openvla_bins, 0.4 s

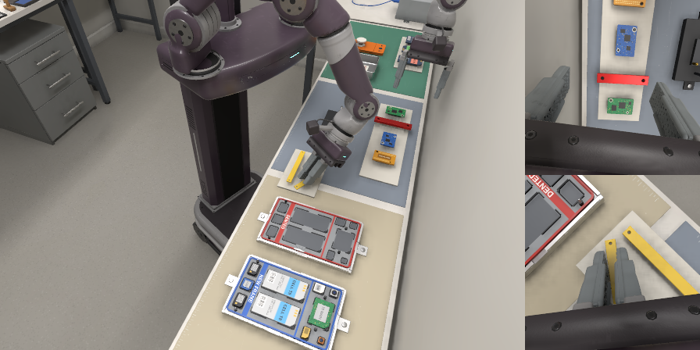R 112 6 897, -50 75 43, -53 -66 53, 12. L 408 -231 934, -11 82 56, -88 -34 34, 94. Camera 1550, 0 -67 -74

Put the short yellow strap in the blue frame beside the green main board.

128 123 123 128 127 128 25 128 128 128 128 128 128 255
